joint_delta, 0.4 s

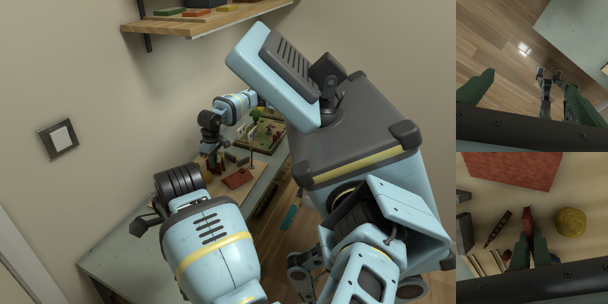R joints 110 60 -86 114 -96 88 77, 464 -293 57, 0 0 -100, 39 92 0, 8. L joints 145 64 -93 120 110 -102 58, 408 301 244, -1 0 -100, 0 -100 0, 110. Torso joints 377. Base. Camera 290 624 741, 10 -82 -56, -100 -9 -4

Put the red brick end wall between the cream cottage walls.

R516503513505518522501492 L500501500501500500500500 B500500500
